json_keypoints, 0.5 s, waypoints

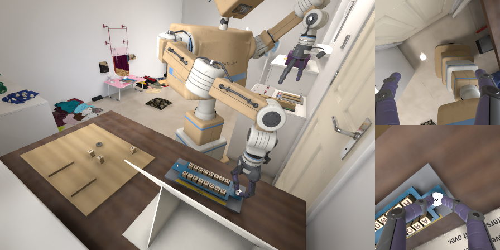R 493 -223 788, 0 0 -100, 99 -16 0, 10, tips 0 -13 143, 0 14 145. L 308 202 1089, 0 0 -100, 0 -100 0, 126, tips 0 75 146, 0 -74 147. Base. Camera 693 -632 1292, -68 50 -54, 54 84 10
{"right": {"points": [492.9, -223.2, 907.6, 478.0, -220.5, 787.6, 508.0, -225.3, 787.6], "thumb": [0.0, -13.3, 143.5], "index": [0.0, 13.6, 144.5]}, "left": {"points": [308.3, 202.2, 1209.3, 308.3, 129.1, 1089.3, 308.5, 275.2, 1089.3], "thumb": [0.0, 74.6, 146.0], "index": [0.0, -74.0, 146.6]}, "base": [0.0, 0.0, 0.000]}

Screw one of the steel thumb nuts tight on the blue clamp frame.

{"right": {"points": [491.8, -224.0, 904.4, 482.3, -221.5, 784.4, 501.8, -225.8, 784.5], "thumb": [0.0, 5.5, 133.6], "index": [0.0, -17.3, 126.7]}, "left": {"points": [308.0, 201.8, 1209.5, 308.1, 129.0, 1089.4, 308.3, 275.1, 1089.6]}}
